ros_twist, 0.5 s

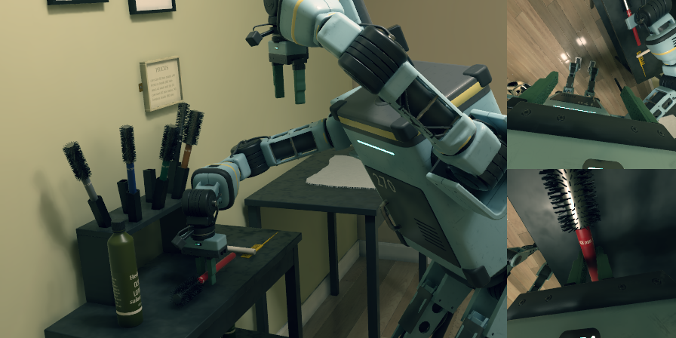R 551 -198 17, -1 -1 -100, 71 -71 0, 17. L 365 -21 493, 0 0 -100, 0 -100 0, 110. Camera 890 1307 695, -30 -92 -25, -94 32 -7

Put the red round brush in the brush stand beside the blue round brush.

right_twist: {linear: {x: -0.046, y: -0.081, z: 0.042}, angular: {x: 0.01, y: 0.01, z: 0.74}}
right_gripper: {position: 0.000}
left_twist: {linear: {x: 0.000, y: 0.000, z: 0.000}, angular: {x: 0.00, y: 0.00, z: 0.00}}
left_gripper: {position: 0.110}
